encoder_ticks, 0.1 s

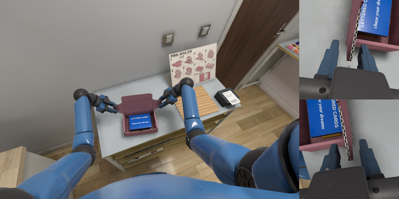R joints 8 22 75 40 -101 -91, 562 -144 144, -1 64 -77, 100 0 -1, 35. L joints 9 22 75 40 -101 -92, 563 145 145, -1 -64 -77, -100 0 1, 35. Torso joints 822. Base. Head -8 56. Camera 101 -10 887, 56 -8 -83, -14 -99 0
2144,2295,2906,2506,896,1010,35,2145,2298,2902,2507,897,1005,35,822,0,0,2048,1956,2681

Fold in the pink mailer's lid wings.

2144,2296,2904,2506,897,1009,0,2145,2298,2902,2508,896,1005,0,822,0,0,2048,1956,2681
